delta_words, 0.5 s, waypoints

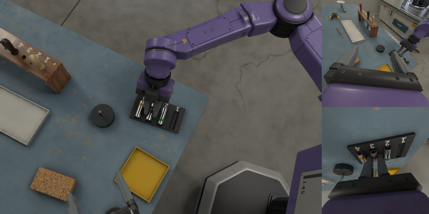R -25 817 254, -13 91 -40, 95 0 -31, 17. L -131 618 20, -41 40 82, 90 2 44, 94. Camera 1700, 0 95 31, 100 0 0

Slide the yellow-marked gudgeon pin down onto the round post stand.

R right 0 tipaway 0 open 10 L right 0
